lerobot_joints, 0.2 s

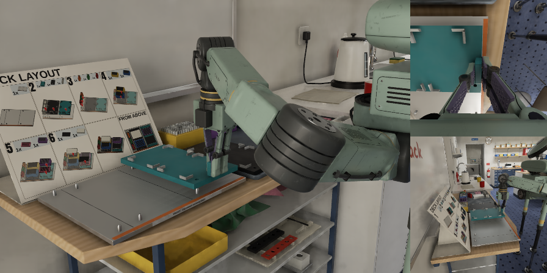R joints -97 104 64 125 64 101 55, 526 176 65, 2 0 -100, -100 -1 -2, 12. Torso joints 580. Base. Camera -72 829 403, 66 -69 -29, -73 -69 -2
{"j1.pos": -96.9, "j2.pos": 103.6, "j3.pos": 63.8, "j4.pos": 125.3, "j5.pos": 64.0, "j6.pos": 101.3, "j7.pos": 55.1, "grip.pos": 10, "t1.pos": 580.0, "forward.pos": 0.0, "left.pos": 0.0, "turn_left.pos": 0.0}

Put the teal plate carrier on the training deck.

{"j1.pos": -97.2, "j2.pos": 103.3, "j3.pos": 63.6, "j4.pos": 125.8, "j5.pos": 64.5, "j6.pos": 100.7, "j7.pos": 55.0, "grip.pos": 5, "t1.pos": 580.2, "forward.pos": 0.0, "left.pos": 0.0, "turn_left.pos": 0.0}
